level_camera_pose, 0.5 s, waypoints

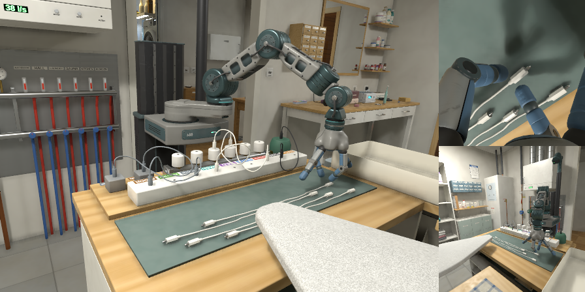R 378 353 924, 0 100 0, 56 0 -83, 20, tips 0 -19 157, 124 0 138, 0 20 157, -124 0 138. Base. Camera 1180, 1 28 96, 100 -4 0
R595588481500600500556500417020t500500500i500500500m500500500r500500500 B500500500

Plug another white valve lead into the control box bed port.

R596594479500600500556500417020r501500500
